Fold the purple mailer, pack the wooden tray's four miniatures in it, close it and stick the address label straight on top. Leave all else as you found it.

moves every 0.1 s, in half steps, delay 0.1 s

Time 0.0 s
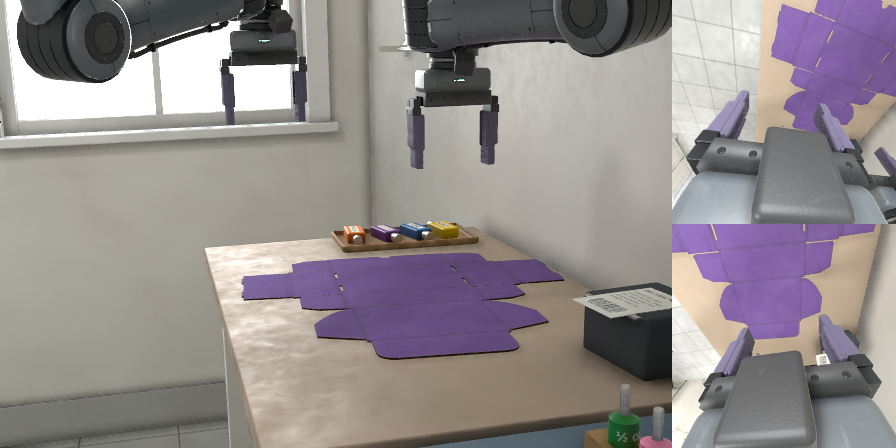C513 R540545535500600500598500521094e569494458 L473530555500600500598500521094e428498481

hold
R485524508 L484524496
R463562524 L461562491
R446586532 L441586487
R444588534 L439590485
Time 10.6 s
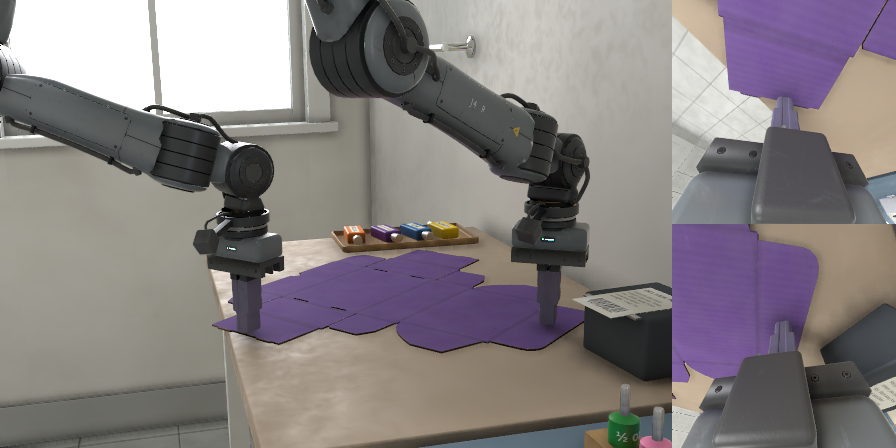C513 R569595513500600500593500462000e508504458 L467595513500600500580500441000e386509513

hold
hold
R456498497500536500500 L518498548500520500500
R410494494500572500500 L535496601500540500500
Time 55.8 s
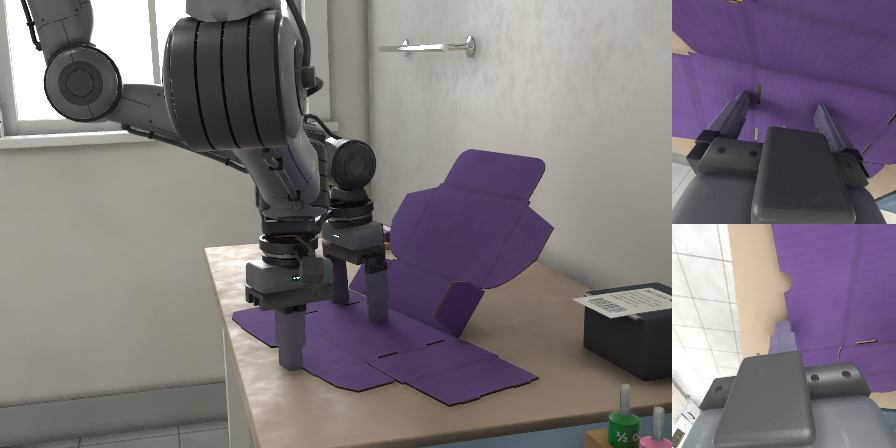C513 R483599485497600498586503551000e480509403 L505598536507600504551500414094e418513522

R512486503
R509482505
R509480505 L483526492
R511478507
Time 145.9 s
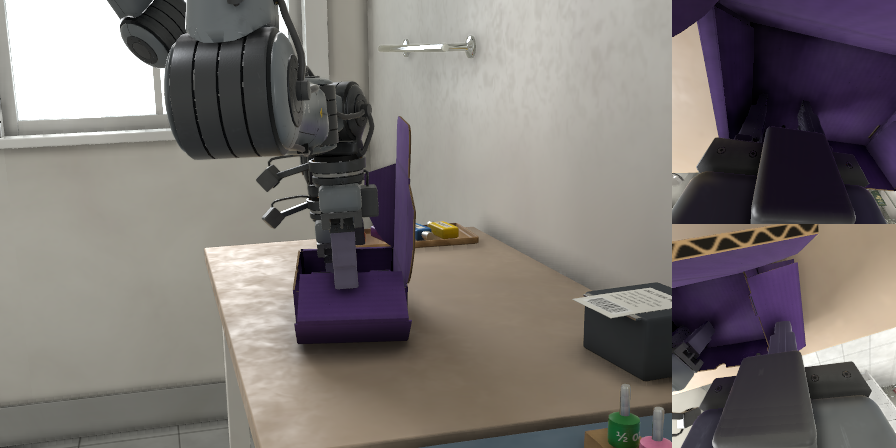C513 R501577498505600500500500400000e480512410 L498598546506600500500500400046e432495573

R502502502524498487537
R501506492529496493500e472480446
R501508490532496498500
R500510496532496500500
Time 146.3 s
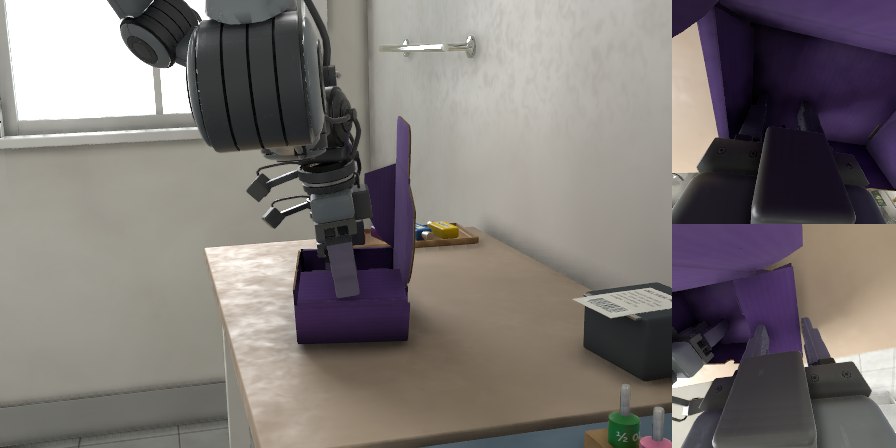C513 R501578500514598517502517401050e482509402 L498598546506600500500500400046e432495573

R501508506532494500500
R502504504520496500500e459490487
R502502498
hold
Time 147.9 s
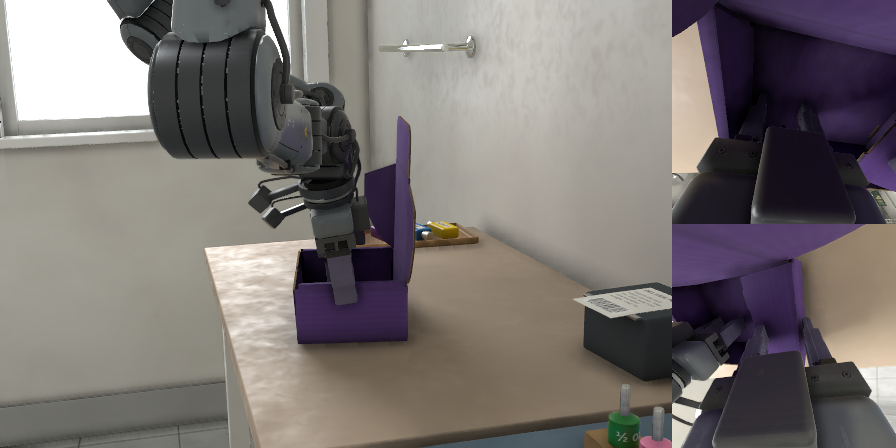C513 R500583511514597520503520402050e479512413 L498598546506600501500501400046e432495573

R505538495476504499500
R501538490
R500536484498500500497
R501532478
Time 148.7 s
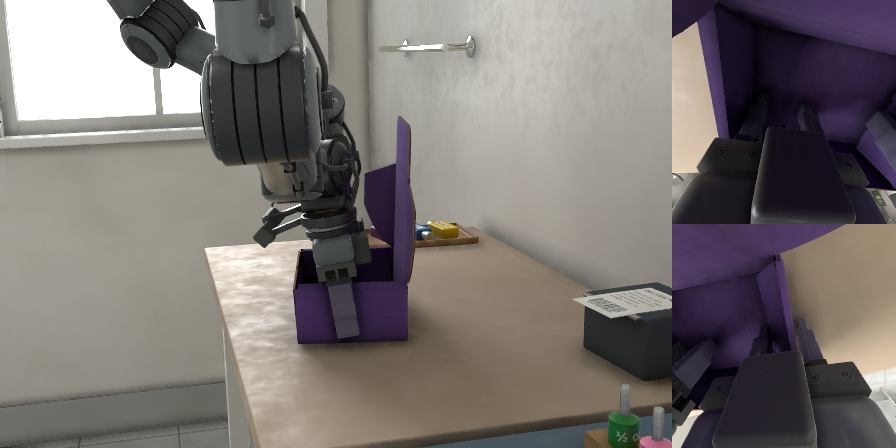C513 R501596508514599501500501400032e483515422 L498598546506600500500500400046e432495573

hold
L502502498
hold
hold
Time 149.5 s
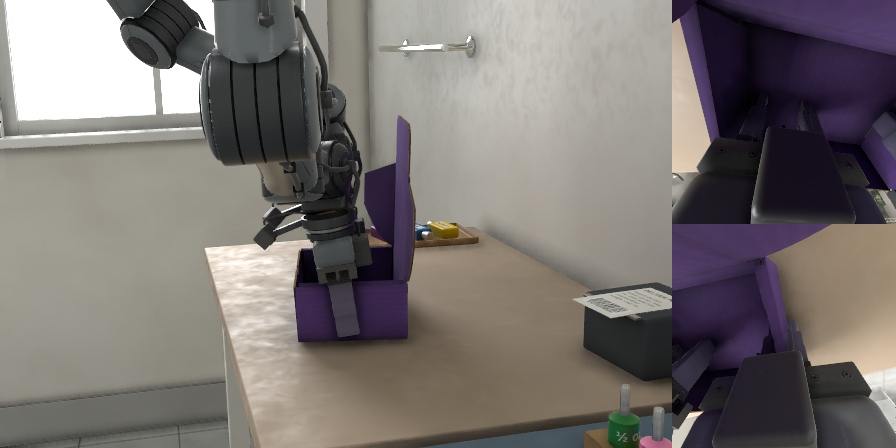C513 R501596507514599500500500400013e483514422 L498598545506600500500500400045e432495573

hold
hold
hold
hold
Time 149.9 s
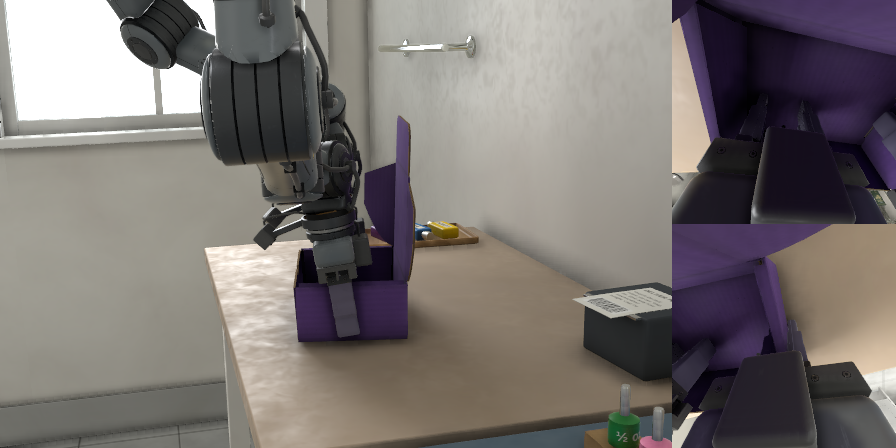C513 R501596507514599500500500400013e484515422 L498598545506600500500500400045e432495573

hold
L500502500
L499500508498500498500
L500500514498500496500
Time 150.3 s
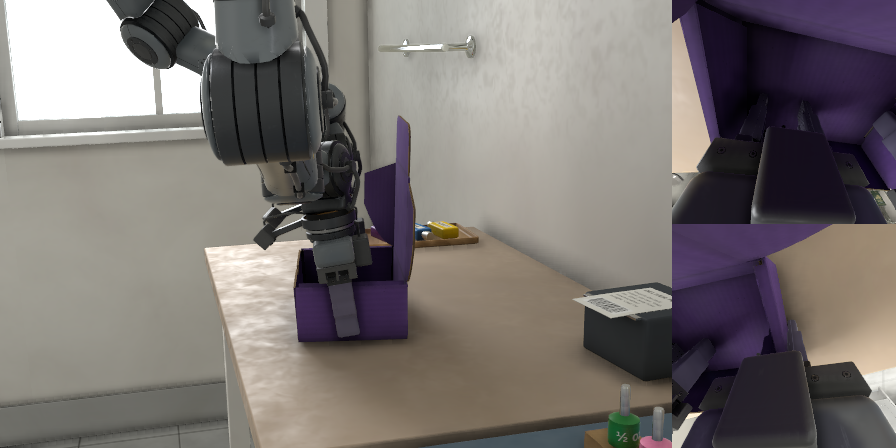C513 R501596507514599500500500400013e484515422 L498598545506600500500500400045e432495573

L500508514
R500500498502500500540 L501516508
R500498498502500500540 L500518504
R500498498502500500540
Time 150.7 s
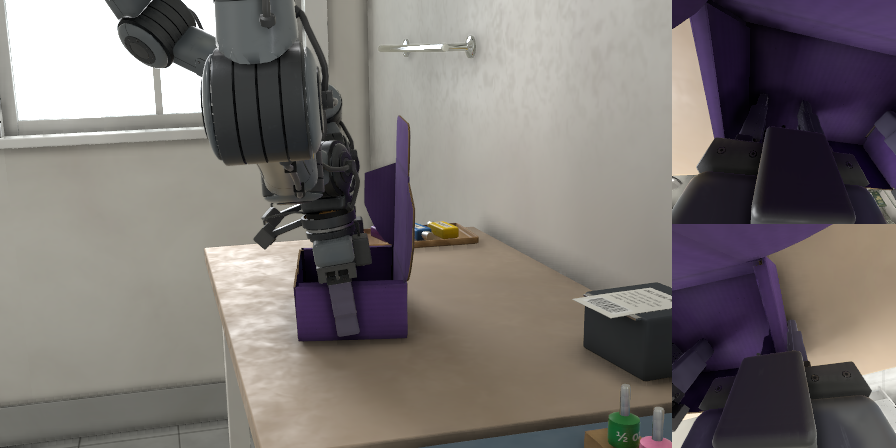C513 R501596507514599500500500400012e484515423 L499598547507600500500500400045e431495574

R500496498502500500540
R500500496502500500540
R500502498500500500527
hold
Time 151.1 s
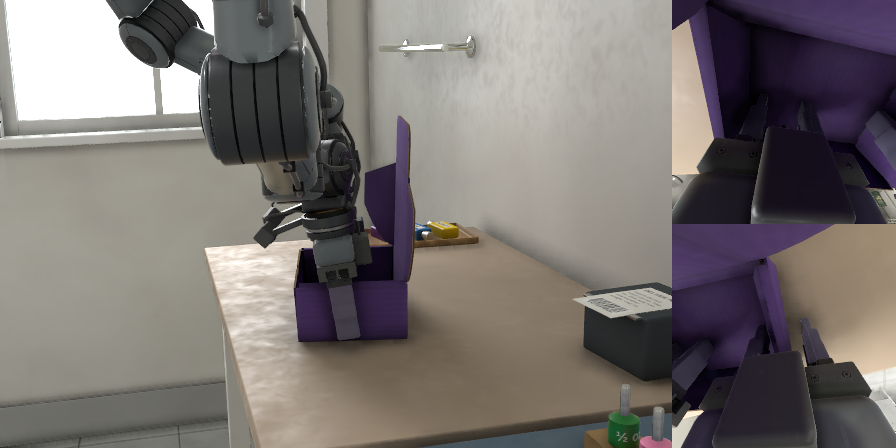C513 R501595507514599501500501400052e483514422 L499598547507600500500500400045e432495574

hold
hold
hold
R502498498498494498500
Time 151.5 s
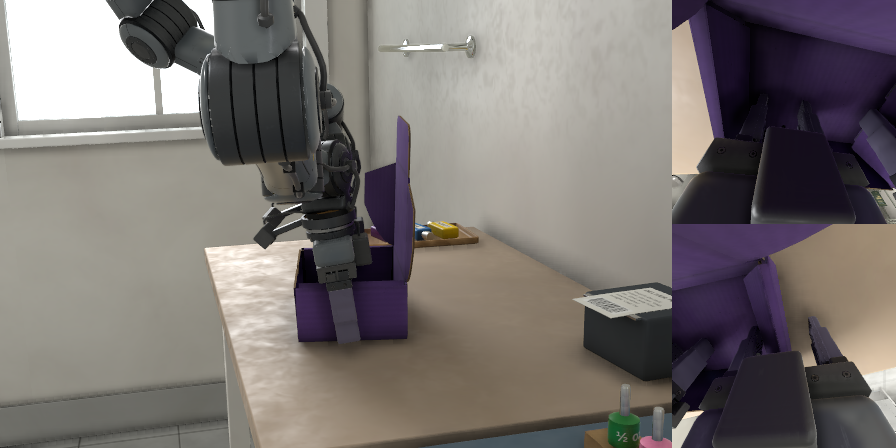C513 R501596507514599500500500400067e483515422 L499598547507600500500500400045e432495574

R511486495485464494500
R519474492469434488500
R521466494460426483500
R516464498456430481500
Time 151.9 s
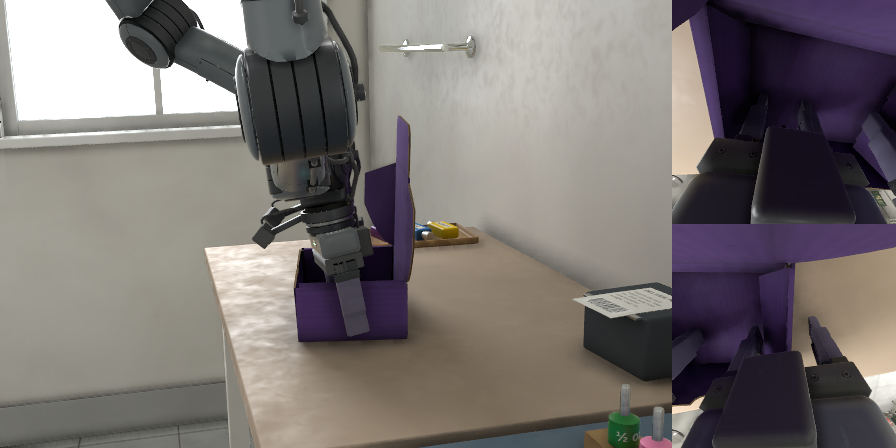C513 R503593507520598494526488404067e493514424 L499598547507600500500500400045e432495574

R510468501456444479500
R506472499461456475500
R502476500467462474500
R500482498469466474500
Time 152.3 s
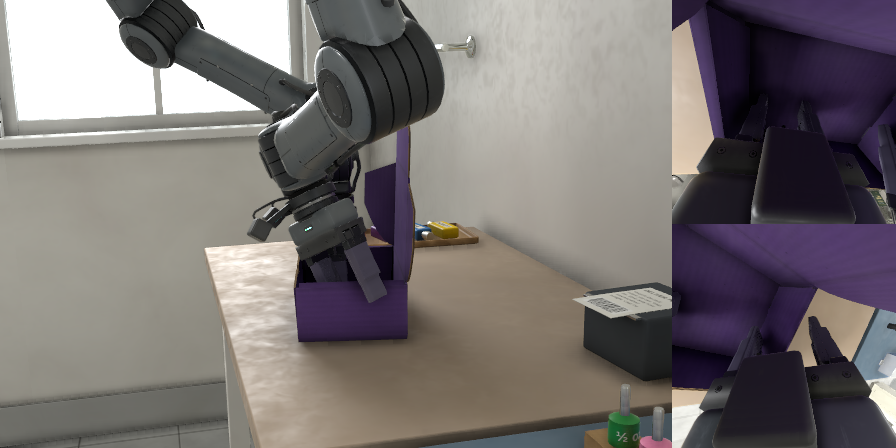C513 R505586507543588477559454433067e510510438 L499598547507600500500500400045e432495574

R498490496470466484500
R501500494472466497500
R501508490480478502500
R502514486489492505500
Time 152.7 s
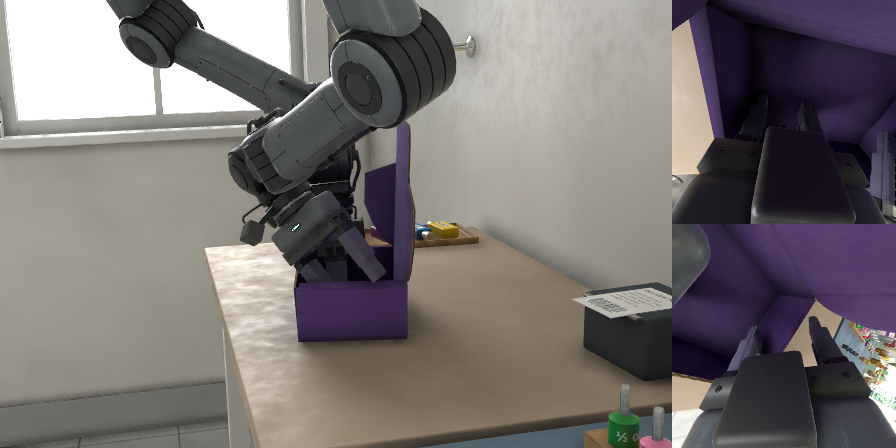C513 R505583509560576475566436461068e513508448 L499598547507600500500500400045e432495574

hold
hold
hold
hold
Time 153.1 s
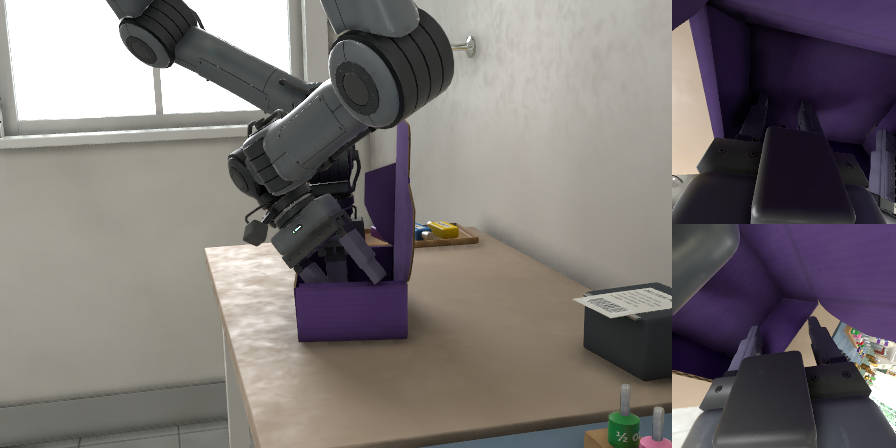C513 R506584509559576475569436466066e512508448 L499598547507600500500500400045e432495574

hold
hold
hold
hold
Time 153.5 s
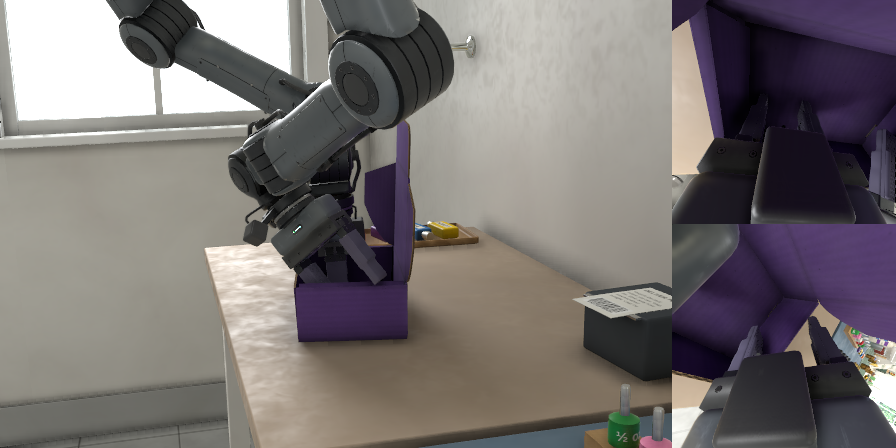C513 R506584509559576475569436466066e512508448 L499598547507600500500500400045e432495574

hold
hold
hold
hold
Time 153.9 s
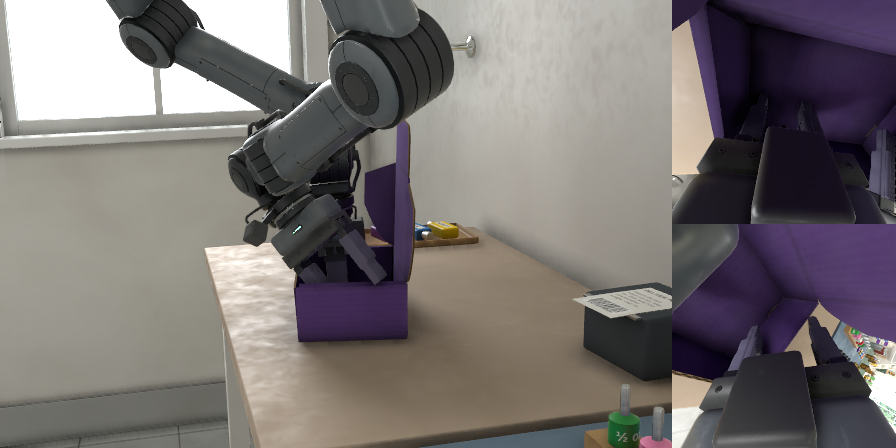C513 R506584509559576474569436466067e512508448 L499598547507600500500500400045e432495574

hold
R501510490497502506500
R503514490499502512500
R503516490499502510500
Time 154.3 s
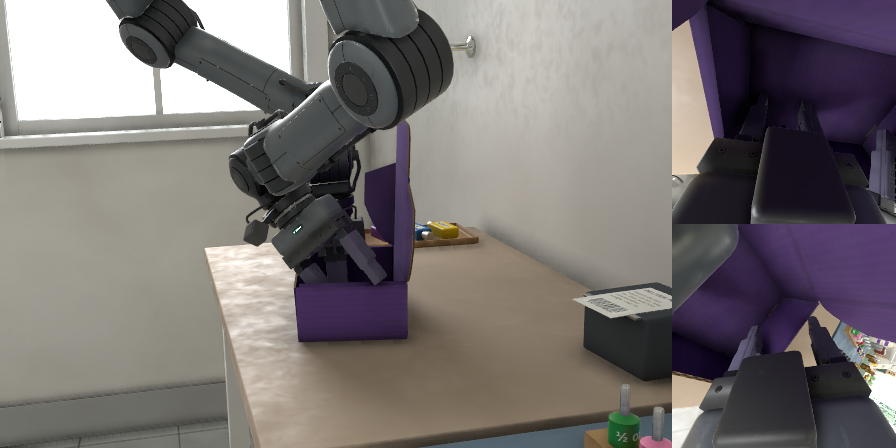C513 R506584509558577474569437466066e512508448 L499598547507600500500500400045e432495574

R503520490499502506500
R505524489
R505526489501502506500
hold
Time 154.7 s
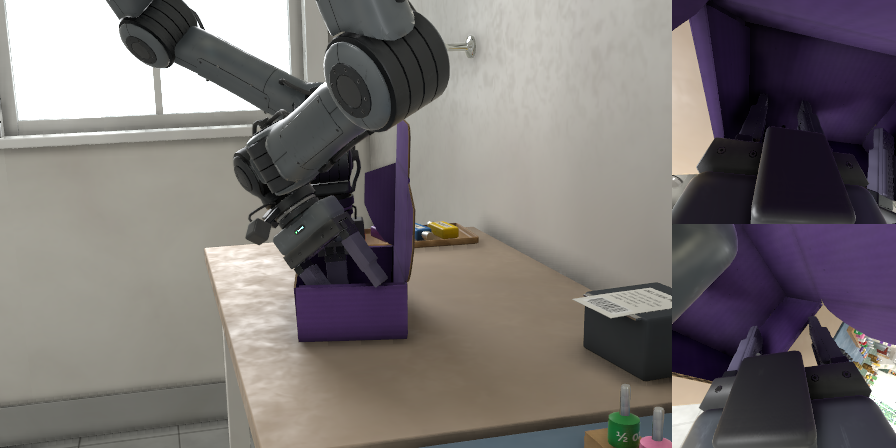C513 R505585509556578474571438466068e511509447 L499598547507600500500500400045e432495574

hold
R505524489501502510500
R505524491501504510504
R507514493501502508500
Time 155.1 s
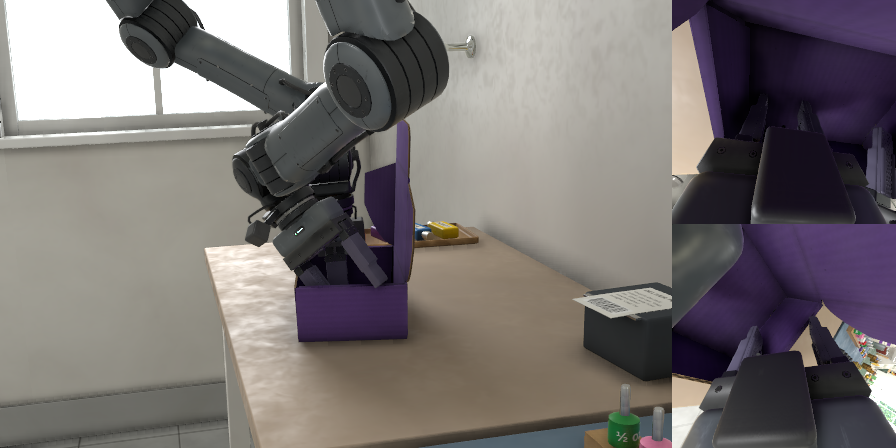C513 R505585509556578473570438466068e511509447 L499598547507600500500500400045e432495574

R506504497501500506500
R502494502505506505500
R497486506510512501500
R493490505508510499500
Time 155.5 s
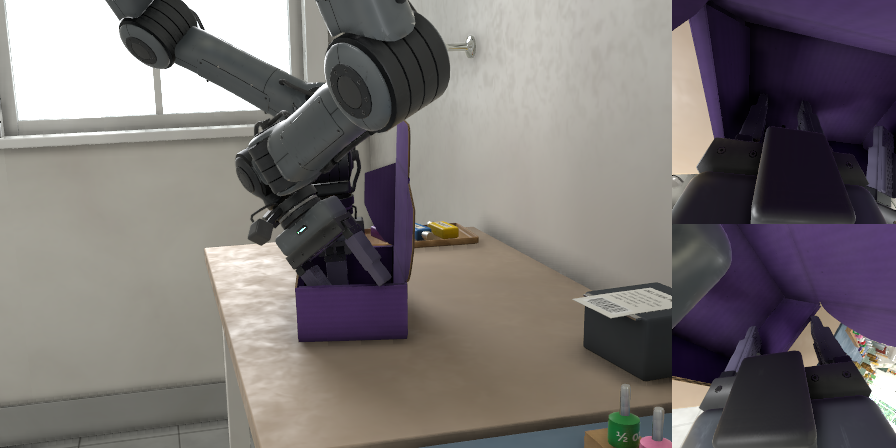C513 R506584509556578473570438465072e511509447 L499598547506600500500500400045e432495574

hold
R498500500
hold
hold
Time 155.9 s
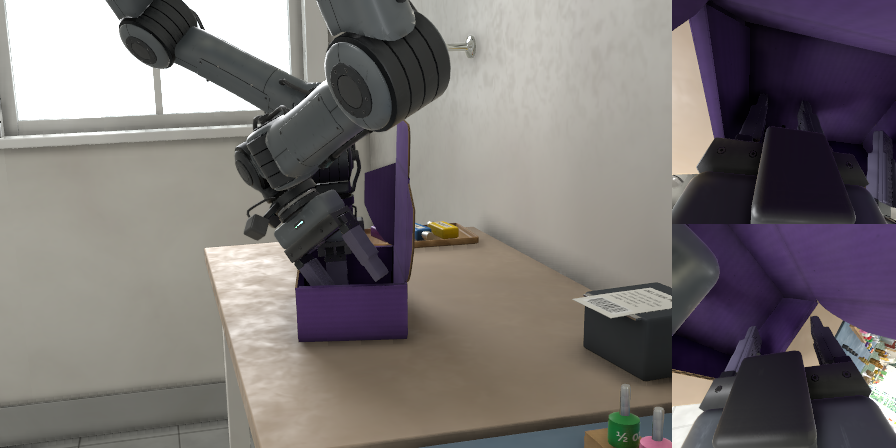C513 R505583510555579473568439459072e511509447 L499598547507600500500500400045e432495574

hold
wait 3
R498472502496500498500 L500518504
R494446503496504498488 L500520504
R496442502509514505500
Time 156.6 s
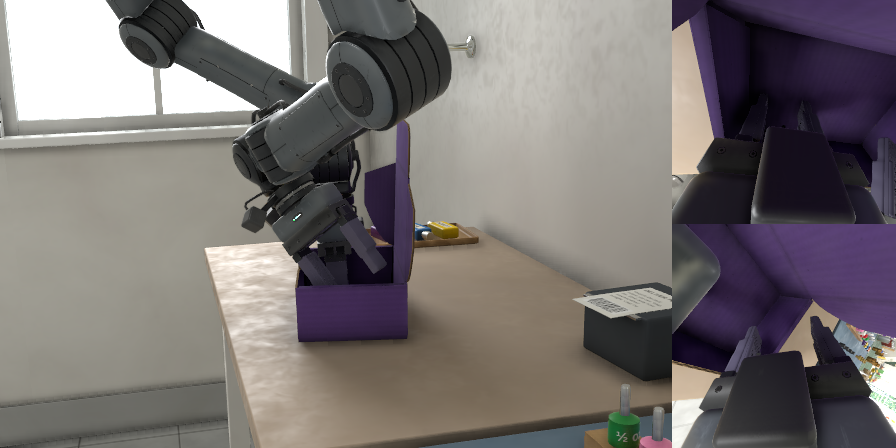C513 R505579510556578472567438460072e512509448 L499598547507600500500500400045e432495574

R499452490525526513460
R496474465538542521460
R491492443547550526466
R499492423549542528500
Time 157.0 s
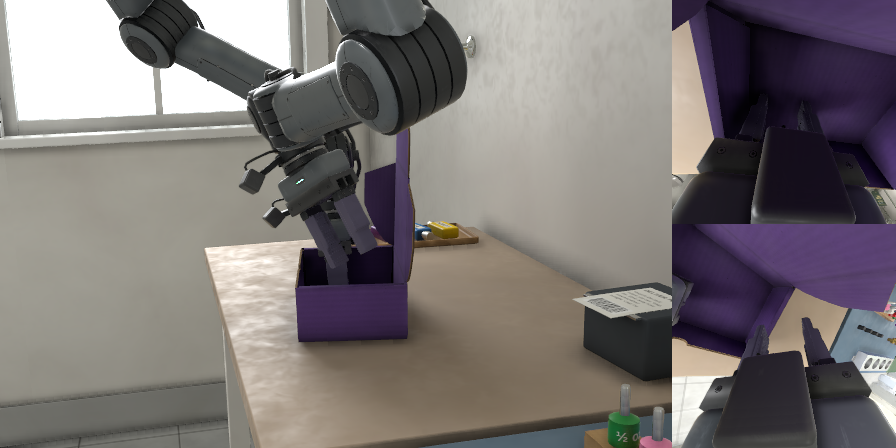C513 R503570506539590479560458432042e514509437 L499598547506600500500500400045e432495574

R512482419545528525500
R526478437534514518500
R533482460525504511500
R536484472521500509500
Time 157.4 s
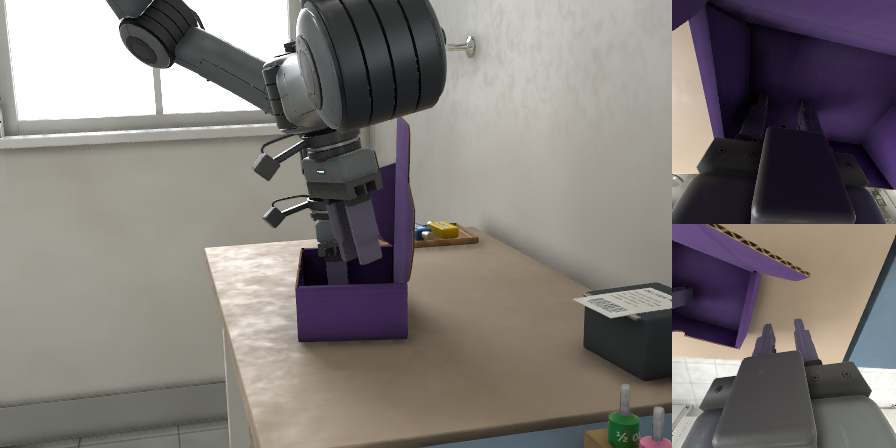C513 R507566491521598502550491414030e505505403 L499598547506600500500500400045e432495574

R551488476516494504500
R578492485508486499500
R587494496504484496500
R549500514500488498500
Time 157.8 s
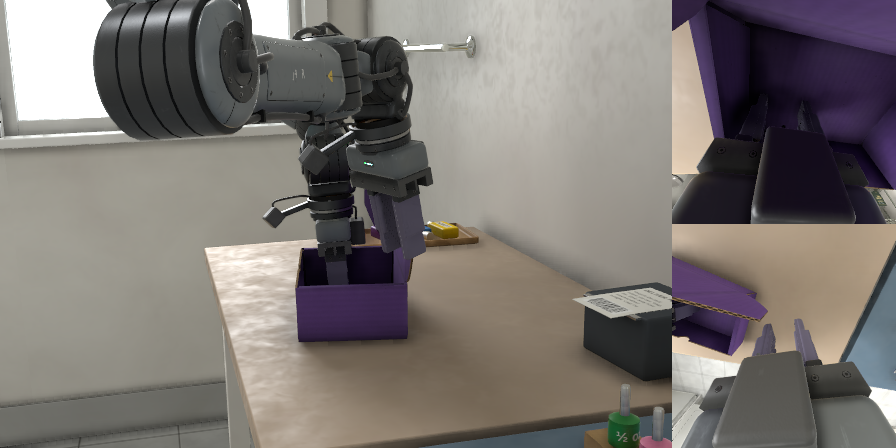C513 R521563486517598513556502417030e471506397 L499598547506600500500500400045e432495574

R506502531498488498500
R480502530496478496500
R463502528496474498500
R452502531
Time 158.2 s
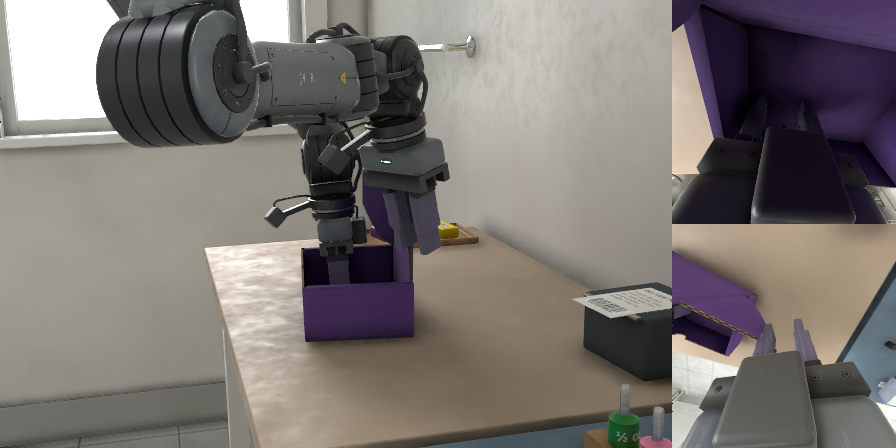C513 R522563489518597514566499425029e470508402 L499598547507600500501500400045e432495574

R450504532502504502500
R459506525504524504500
R465506522507538507500
R471506523507542507500
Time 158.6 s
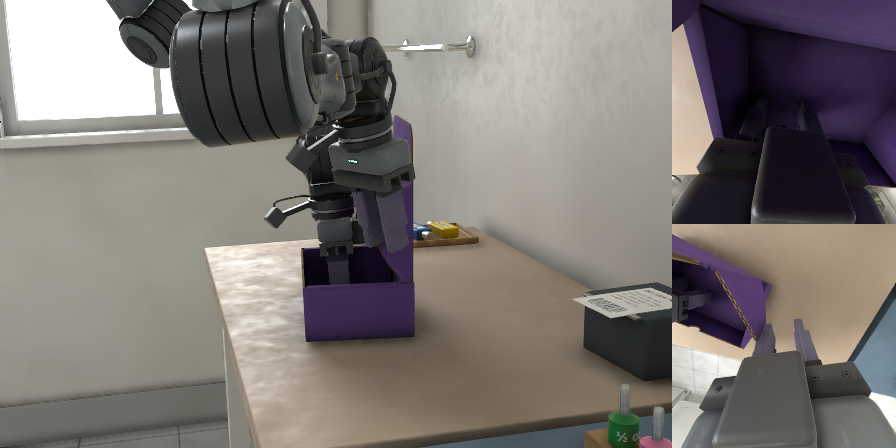C513 R513564495518597514559501419030e483507399 L499598547507600500501500400046e432495574

R473506523507544507500
R479506526509546507500
R484506530509548509500
R488504533507548509500
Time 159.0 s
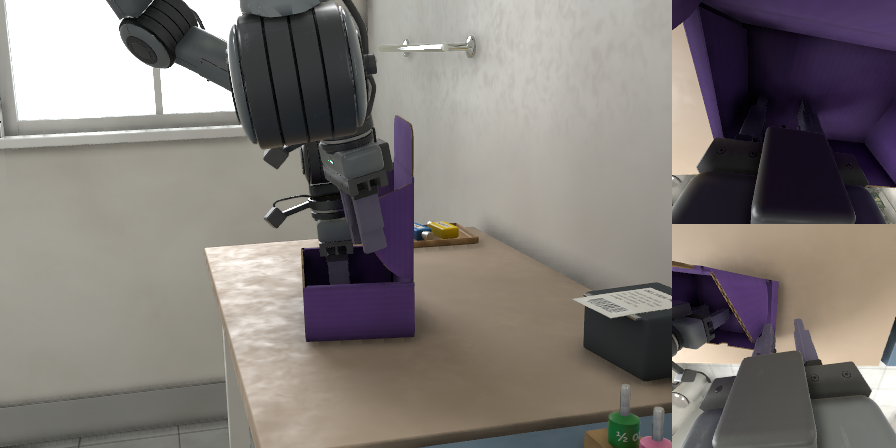C513 R508564500518597515528509404030e492508403 L499598547507600500501500400046e432495574

R481504528507544507500
R454502515505526505500
R433502488500504502500 L494512499
R458504445490488499500 L492478497498502496500
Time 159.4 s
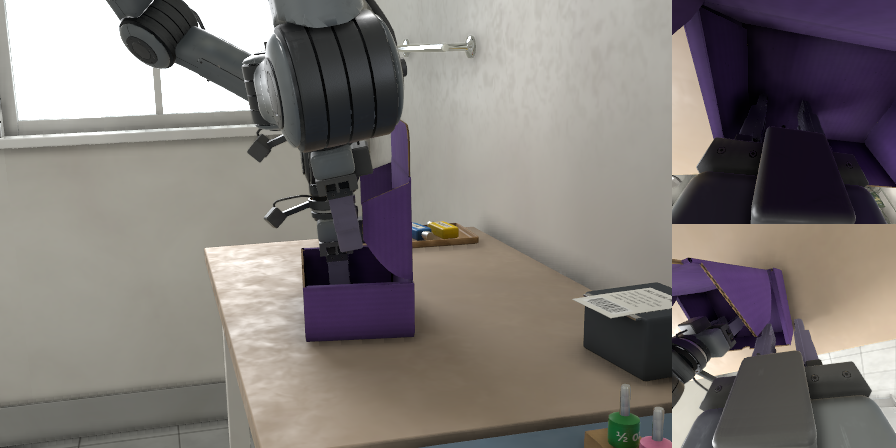C513 R500565504517597514502514401030e498510410 L499598547507600500501500400045e432495574

R491508408484484498500 L490440497499502494500
R496510397482500500500 L492414497501502492500
R497512405484518502500 L490412499501502494500e477478538
R502508448492516501500 L486412500499502494500e480476536
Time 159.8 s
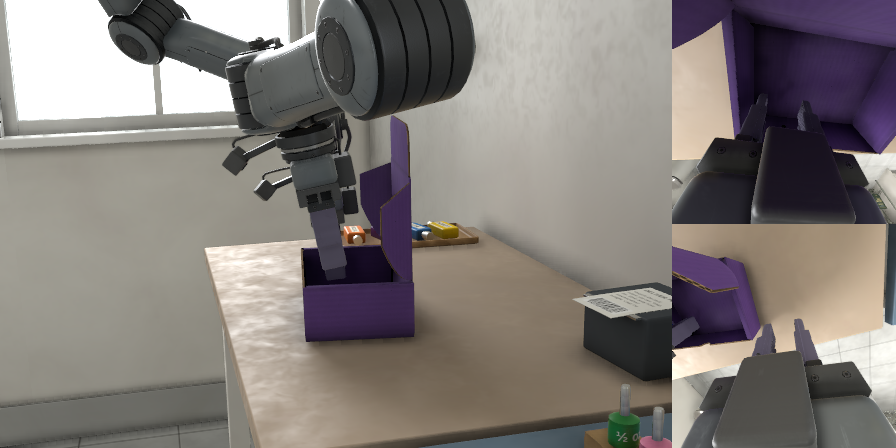C513 R497567485518598504505503400030e509503402 L497584546511599500500500400046e426493580

R498504484 L484420502501500494500
L490456503
L498488500
hold
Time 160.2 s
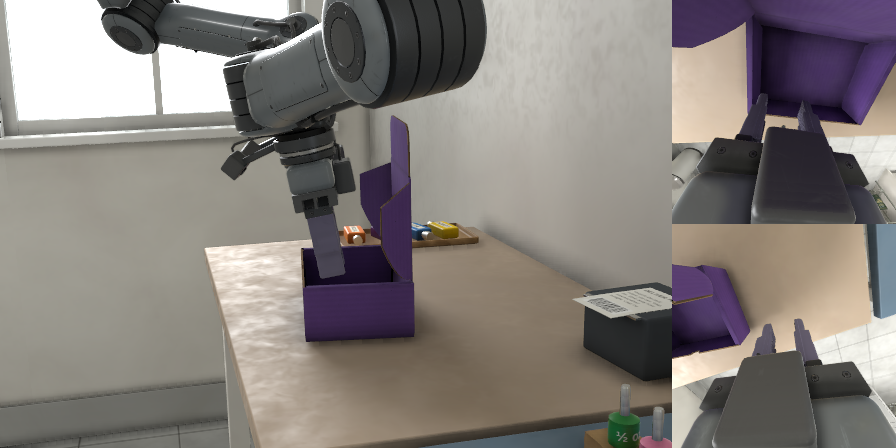C513 R497567481518598501500501400030e511501399 L494571547515599500500500400046e422489586

L500500500
hold
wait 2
L496500502 B501499499
L492500503 B502498497
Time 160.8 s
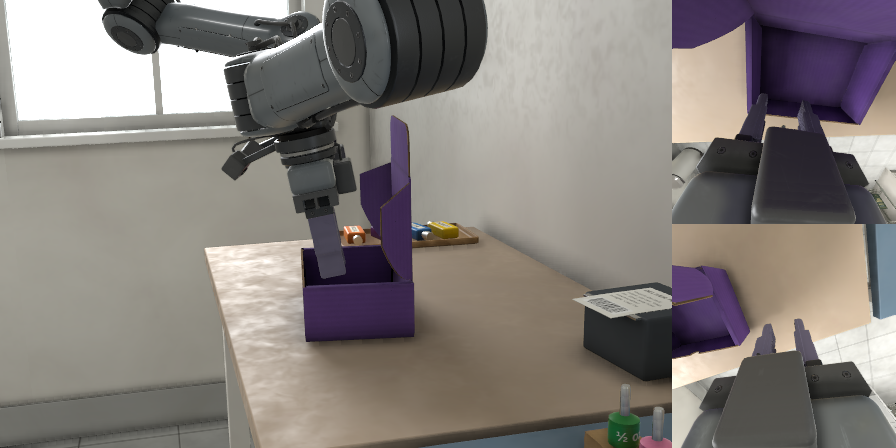C513 R497567481518598501500501400030e511501399 L495571547514599500500500400046e422489586

R502500500 L490502503500498500500 B503498496
L486502502 B503497495
L481500506500498500500 B504496494
L479500506500496500500 B505496493
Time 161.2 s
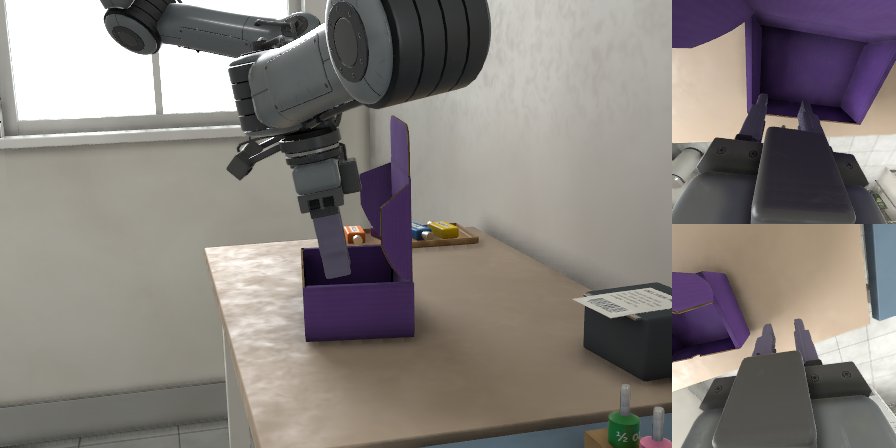C513 R499567480518598500499501400030e511501398 L494571547514599500500500400046e423489587

L479500508500496500500 B506495492
L475500509500496500500 B506494491
L471500509500496500500 B507494489
L467502508500496500500 B508493488
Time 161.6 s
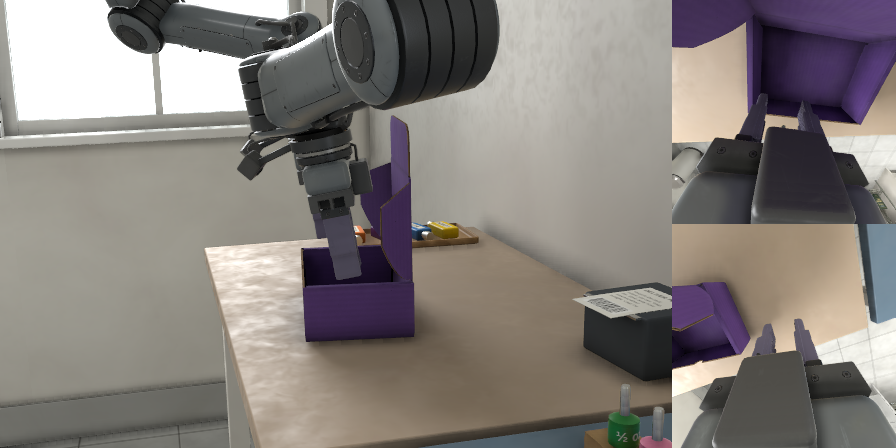C513 R502567478518598500496501400030e513501396 L494571547515599500500500400046e424489589

L464502512500494500500 B509493488
L462500512498494500500 B509492487
L460500511500494500500 B509491486
L458500511500494500500 B510491485
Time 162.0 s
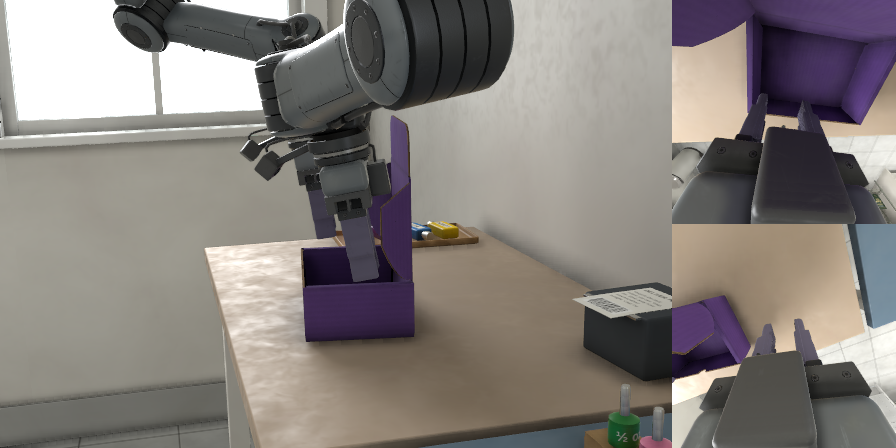C513 R507567476518598499492501400030e515501393 L494571547515599500500500400046e425488592

L456500511500494500500 B511491484
L454500515500494500500 B511490484
L452502515500494500500 B511490484
L452502513500494500500 B511490483
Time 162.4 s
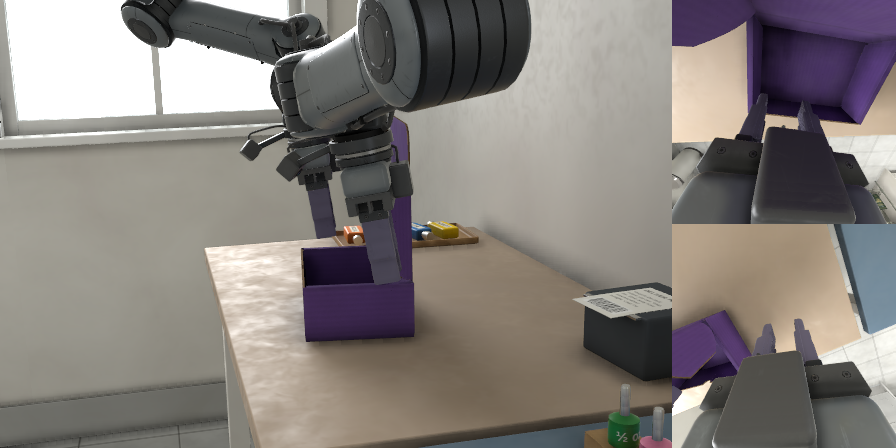C513 R513567472518598499488501401030e517501388 L494571547515599500500500400046e428486595

L450500514500494500500 B512489482
L450500514500492500500 B512489482
L450500514500492500500e458476517 B512489482
L446500516500494500500 B513489482
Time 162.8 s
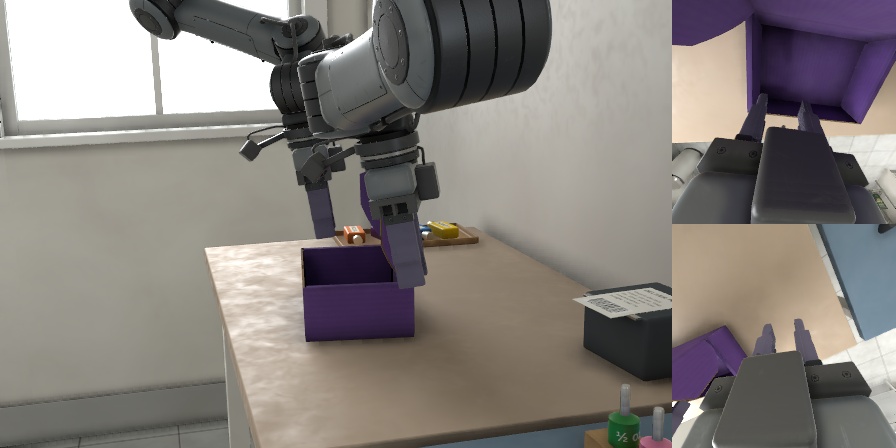C513 R520567467518598498482501402030e519501384 L494571547515599500500500400046e431483598

L448500516500494500500 B513489482
L450502514500492500500 B512489482
L448502512500492500500 B512489482
L448500514500492500500 B512489482
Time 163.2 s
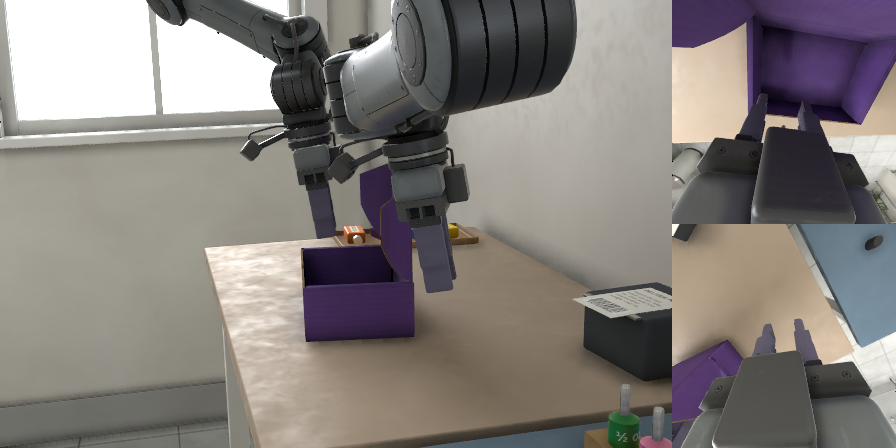C513 R527567462517598497477501403030e521501379 L494571547515599500500500400046e435477602

L452500517500492500500 B512489482
L452500515500494500500 B512489482
L452500513500494500500 B512490483
L452500513498494500500 B511490484
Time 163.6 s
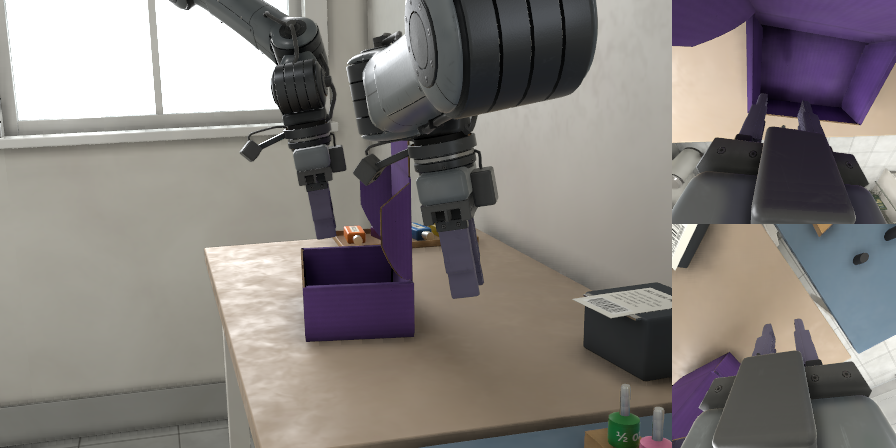C513 R533567456517598496471501404030e523501374 L494571547515599500500500400046e440471604

L454500515500494500500 B510491484
L456500511500494500500 B510491484
L458500511500494500500 B510491485
L462500512500494500500 B510491487
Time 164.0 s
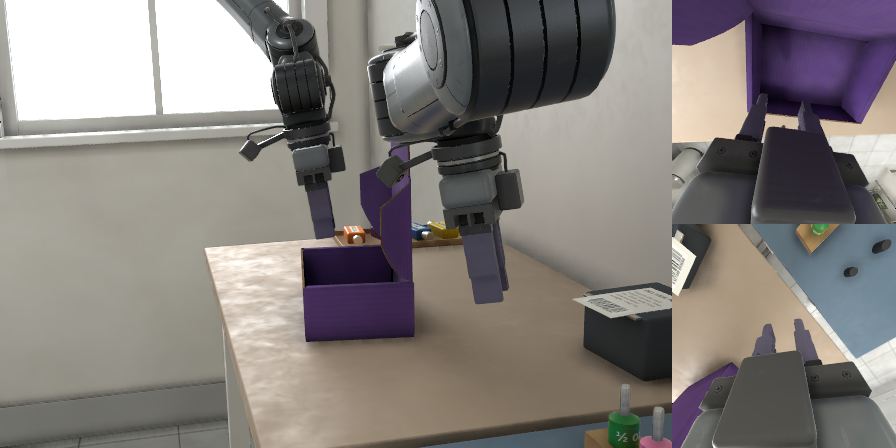C513 R538567451517598495466501406030e524501369 L494571547514599500500500400046e445464605

L465500510500496500500 B509492488
L467500510500496500500 B508493488
L469500508500494500500 B507494488
L471500509 B507494490
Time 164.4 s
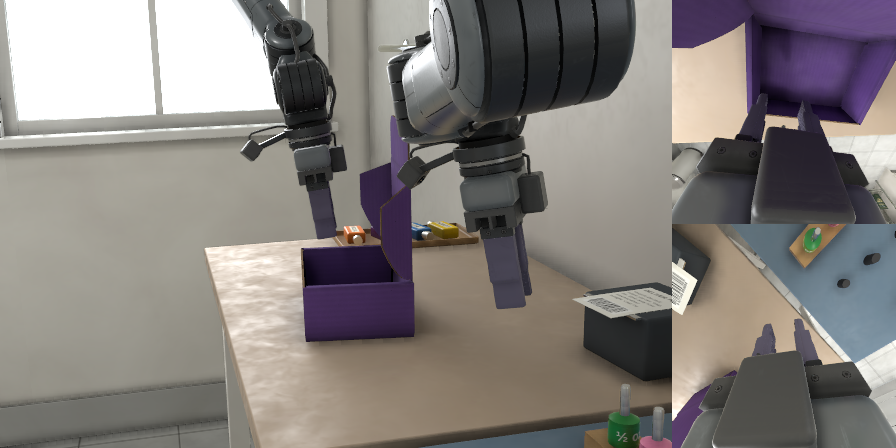C513 R543567447517598494463501407030e525501365 L494571547514599500500500400046e451459606

L475500507500498500500 B506494491
L477500507500496500500 B506495492
L479500506 B505496493
L485500506500498500500 B504497494
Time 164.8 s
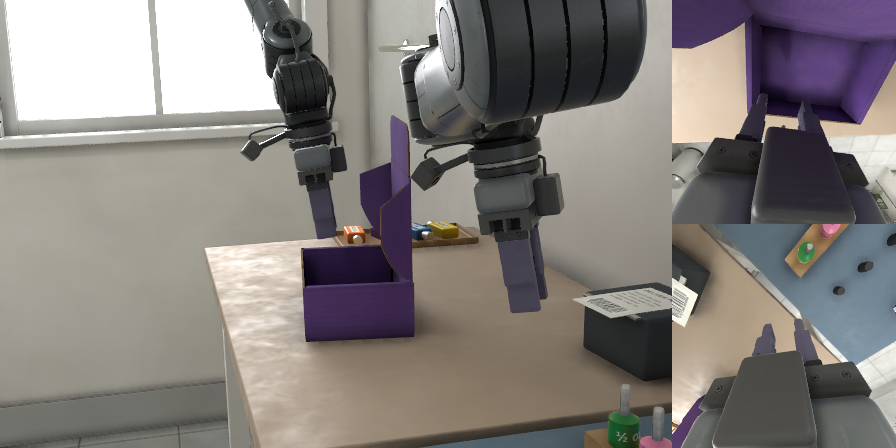C513 R546567443516598493460501408030e526501363 L494571546514599500500500400046e456455605

L487500505 B503497496
L492500503 B502498497
L494500501
hold
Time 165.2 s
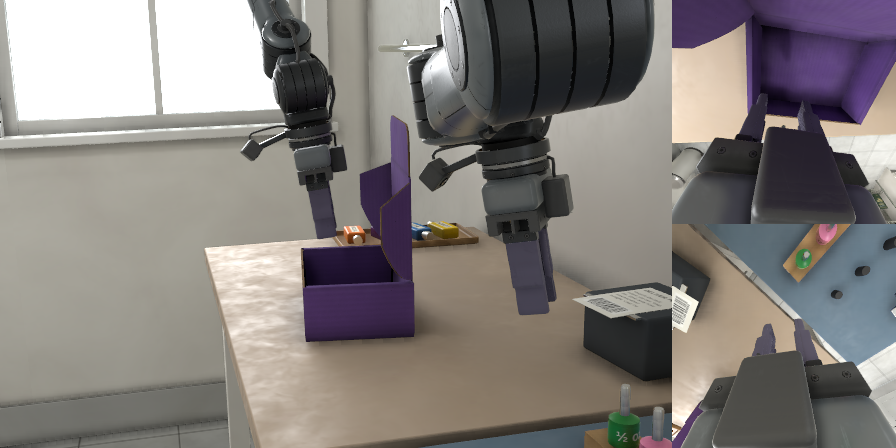C513 R547567442516598493459501409030e526501361 L494571547514599500500500400046e458454605

L498500500500498500500
hold
hold
hold
